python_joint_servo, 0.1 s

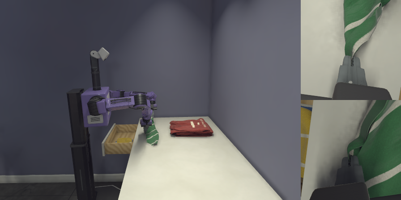R joints 98 9 59 95 -60 -43 -15, 419 105 825, -7 42 -91, 99 16 0, 2. L joints 65 65 110 94 -47 -97 -44, 507 282 893, -6 -42 -90, -99 15 0, 2. Torso joints 735. Base. Camera 283 -1547 1456, 11 97 -21, 99 -12 -3
right.servo_j([1.713, 0.162, 1.038, 1.651, -1.047, -0.752, -0.256])
right.gripper.move(0.002)
left.servo_j([1.136, 1.131, 1.927, 1.635, -0.821, -1.687, -0.774])
left.gripper.move(0.002)
torso.move(0.735)
base.move(0.000, 0.000, 0.000)

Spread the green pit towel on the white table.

right.servo_j([1.841, 0.149, 1.016, 1.722, -1.019, -0.787, -0.099])
right.gripper.move(0.005)
left.servo_j([1.189, 1.124, 1.907, 1.676, -0.850, -1.739, -0.680])
left.gripper.move(0.001)
